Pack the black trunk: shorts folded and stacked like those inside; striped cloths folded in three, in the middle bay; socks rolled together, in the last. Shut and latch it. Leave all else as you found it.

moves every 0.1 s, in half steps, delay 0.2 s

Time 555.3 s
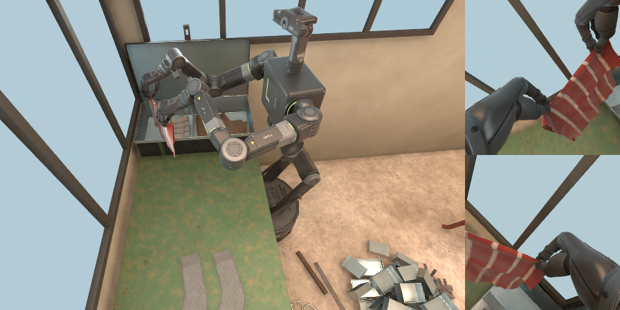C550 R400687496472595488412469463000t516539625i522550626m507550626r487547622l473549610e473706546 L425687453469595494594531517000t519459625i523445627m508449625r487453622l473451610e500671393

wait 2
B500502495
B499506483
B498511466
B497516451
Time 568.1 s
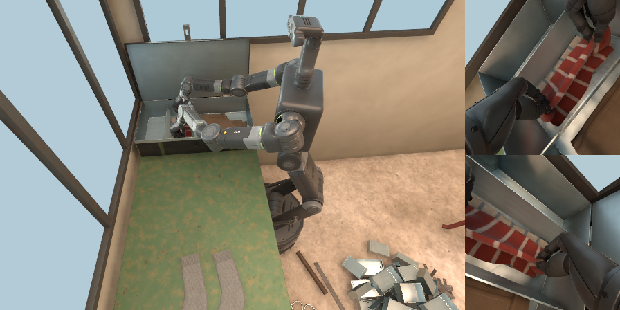C550 R419767557522598500402522496000t516540625i522551626m507551626r487547622l473549610e509707547 L425767508521598495595478477000t520458625i522445627m508449625r487453622l473451610e480698439

hold
R502496497 L502498497
hold
hold
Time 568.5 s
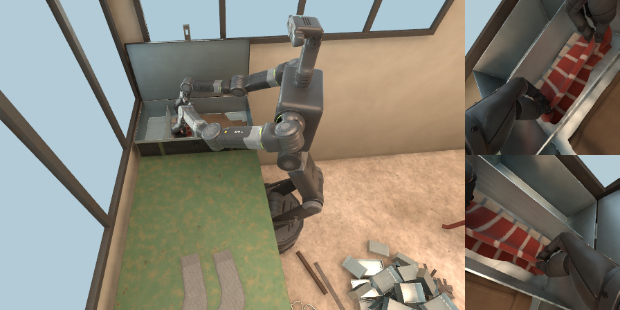C550 R421769557524597501403524496000t516540625i522551626m507551626r487547622l473549610e509706546 L426769508523597494594476477000t520458625i522445627m508449625r487453622l473451610e481698440

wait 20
Li496525489
Rt504535481i497480490m498490494r500502500l499502500 Lt500464481i497523490m497509495r500498500l499499500
Rt501517492i499496498m497499497r500508500l499507500 Lt498483492i498510495m496500498r500492500l500495500
Rt500496498i499508499m498510499r500511500l499512500 Lt496505498i499495499m498491500r500489500l499486500
Rt500489500i499509499m499512500r500514501l500513500 Lt496511499i500493498m498488500r500486501
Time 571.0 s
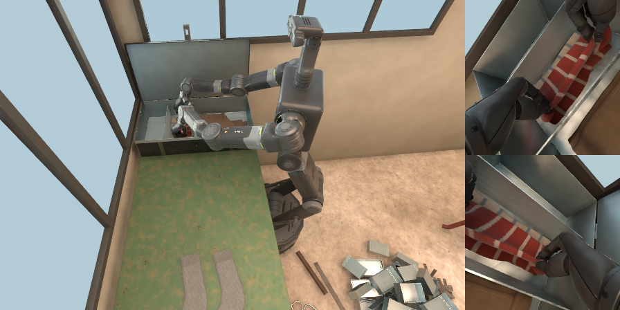C550 R421769557524597501403524496000t515541624i522552626m505551626r487548622l472550610e509706546 L426769508523597494594476477000t519458625i521444627m506450625r487452622l472450609e481698440

Rt500487501i499511499m500511501r500509500 Lt496514500i500492499m499488501r500491500l500494499
Rt500492501i500507500m500505500l501505500 Lt499509501i500495500m499494501r500495500l501495500
Ri500502500m500501500 Lt500503500i500499500m500499500
Rm500499500 Ll500497500
